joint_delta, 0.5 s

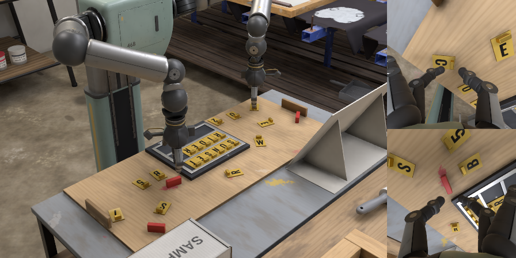R joints 107 34 -118 98 -70 15 3, 537 -200 88, -5 2 -100, -86 51 5, 26, tips 0 -23 144, 23 102 129, 0 21 146, -23 102 129. L joints 116 62 -131 128 -72 -1 -79, 385 330 55, -4 5 -100, 63 -77 -6, 27, tips 0 23 145, 23 -102 130, 0 -21 147, -23 -100 132. Torso joints 754. Base. Camera 1558 -1018 987, -65 57 -51, 67 74 -3

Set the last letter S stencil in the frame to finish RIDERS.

R472552483311483529531500t500500500i500500500m500500500r500500500 L500500500500500500500499t500500500i500500500m500501500r500497497 B500500500
